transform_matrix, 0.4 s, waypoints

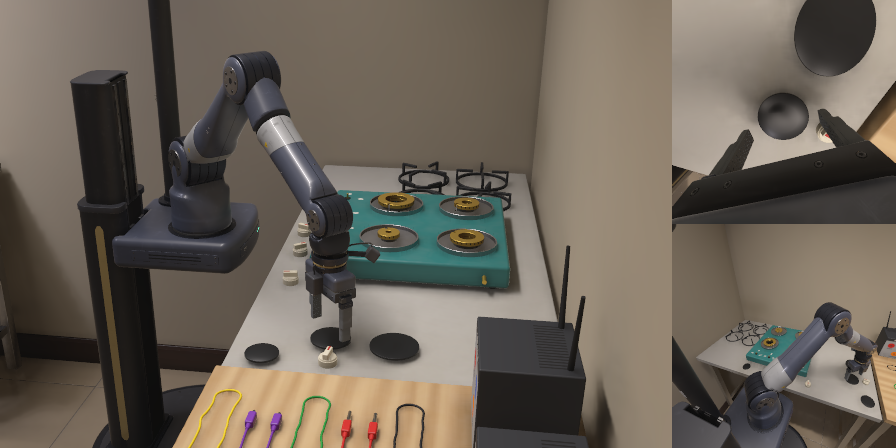R 437 -388 884, 0 0 -100, 65 -76 0, 95. Base. Camera 651 -1717 1650, -14 91 -38, 99 15 0
matrix: 0.763 0.647 -0.002 0.437 0.647 -0.763 0.002 -0.388 -0.001 -0.003 -1.000 0.884; gripper: 0.095
base: 0.000 0.000 0.000

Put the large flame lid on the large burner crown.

matrix: 0.762 0.647 -0.002 0.438 0.647 -0.762 0.002 -0.387 -0.001 -0.003 -1.000 0.858
